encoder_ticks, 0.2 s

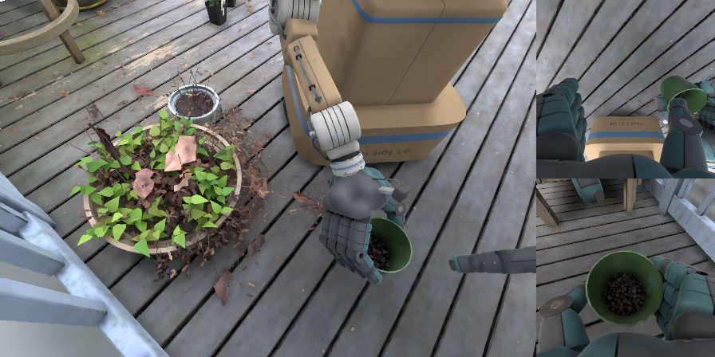R joints 11 10 107 31 -44 60, 582 -181 208, 69 34 -64, 44 -90 0, 93, tips 0 -64 180, 43 55 184, 14 55 184, -14 55 184, -43 55 184. L joints 73 -5 62 4 -116 115, 648 -2 321, -20 0 -98, 0 -100 0, 156, tips 0 97 180, 43 -93 183, 14 -93 183, -14 -93 183, -43 -93 183. Torso joints 24. Camera 708 -452 729, -51 12 -85, 12 99 6
2168,2159,3262,2401,1547,2726,93,0,-64,180,43,55,184,14,55,184,-14,55,184,-43,55,184,2882,1988,2754,2097,727,3362,156,0,97,180,43,-93,183,14,-93,183,-14,-93,183,-43,-93,183,24

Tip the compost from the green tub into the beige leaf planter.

2136,2172,3332,2302,1548,2883,78,0,-52,180,43,50,184,14,50,184,-14,50,184,-43,50,184,2882,1987,2754,2096,727,3361,156,0,97,180,43,-93,183,14,-93,183,-14,-93,183,-43,-93,183,24
